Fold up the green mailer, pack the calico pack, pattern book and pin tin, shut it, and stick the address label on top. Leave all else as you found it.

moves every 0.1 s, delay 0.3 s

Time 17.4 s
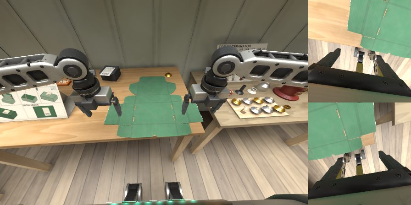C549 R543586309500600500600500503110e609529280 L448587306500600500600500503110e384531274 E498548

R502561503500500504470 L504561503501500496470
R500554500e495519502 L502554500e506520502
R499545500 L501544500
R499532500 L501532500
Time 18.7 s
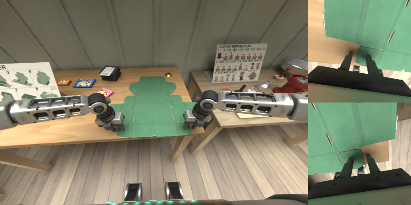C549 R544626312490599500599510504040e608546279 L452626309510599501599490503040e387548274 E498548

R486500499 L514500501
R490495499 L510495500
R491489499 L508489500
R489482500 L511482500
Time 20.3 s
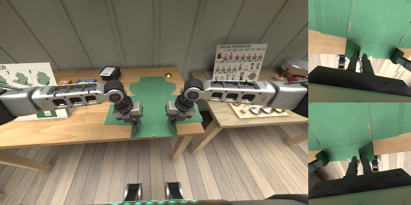C549 R517613311476597499597524503016e597546289 L479613310524597500597476503016e399549285 E498548

R499517500 L502516500
R499509500 L501509500
R500502500 L499503500
R505483500499500499500e504488502 L495483500499500501500
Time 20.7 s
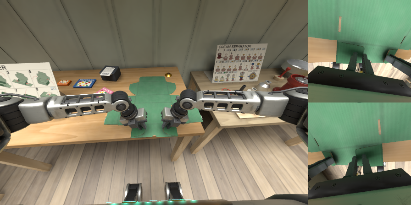C549 R512623311469595499595531503016e595552288 L484623310531595501595469503016e401555284 E498548

R511460500499500498510e511476501 L489460500500500503510e489477502
R517447503500500496500e513470500 L483447502501500505500e489468503
R523451508500500493507 L477452506500500507507
R527469526500500492500 L472469524499500507500
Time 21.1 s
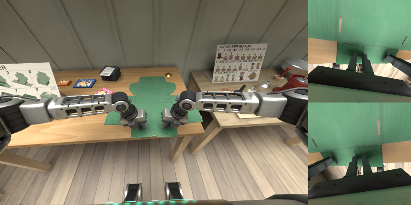C549 R513621311470595499595530503016e596551288 L483621310530595500595470503016e400554283 E498548

R528486544500500493505 L468486542499500506505
R528498553500500495500 L468498551499500506500
R526505555500500496500 L470505553500500505500
R524512554500500496500 L473513552500500504500
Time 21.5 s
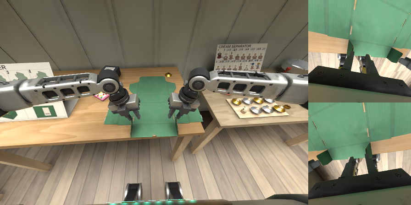C549 R522602317478598500598522503032e600540288 L473602315522598501598478503033e396543285 E498548

R521519554501500496500e476504515 L476520552500500504500e522503514
R518526553501500497500e469507517 L479526551e529505518
R515529551501500498503 L482529549501500502503e535510518
R511530542501500498500 L486530542501500502500
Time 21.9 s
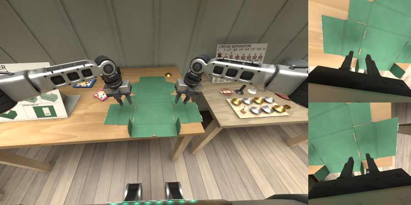C549 R534603340485599499599515503037e595540292 L460603337515599500599485504038e400542288 E498548

R508528535501500498500 L490529534501500502500
R505528523 L494527523
R501527510 L498527510
R499520503 L500520503
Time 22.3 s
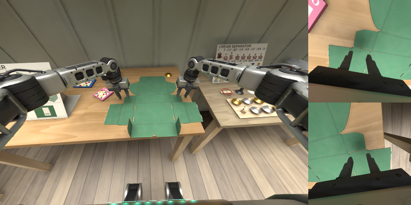C549 R541615361488599499599512503040e579544299 L452615358512599499599488503041e415546295 E498548

R499509501501500499500 L501509501
hold
hold
R499501500
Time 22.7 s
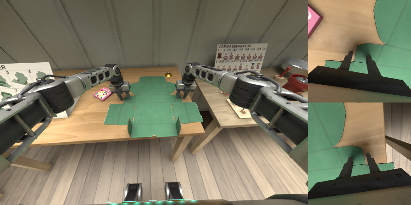C549 R542626367489599499599511503040e567550301 L450626364511599500599489503041e427551297 E498548

R496501500 L504501500
R492501500 L508501501
R490501500 L510501501
R492500500 L509500501
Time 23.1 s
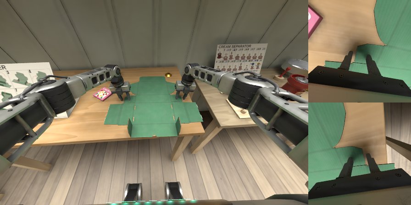C549 R542626367490599500599510503041e567550301 L451626364510599500599490503041e427551297 E498548

R492495500 L507496500
R491489500 L508489500500501499497
R489482500 L511482500
R486479499500500502496 L515479500
